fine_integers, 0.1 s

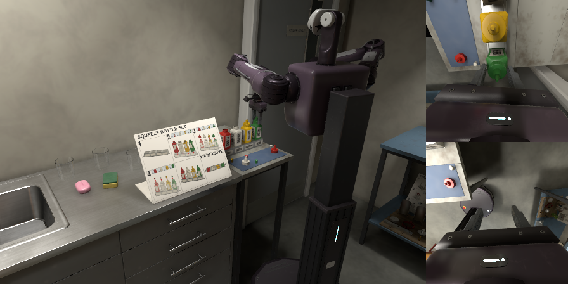R 402 -240 207, 0 0 -100, 26 -97 0, 64. L 540 11 153, 0 0 -100, 100 10 0, 47. Base. Camera -947 912 751, 85 -36 -39, -38 -92 1
40198,-24027,20724,-31136,-4151,18,6411,54017,1149,15333,-21082,-23255,44,4669,0,0,0

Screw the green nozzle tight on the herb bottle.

40196,-24031,20690,-31142,-4151,18,6411,54056,1114,15312,-14999,-27568,45,4669,2,-3,2
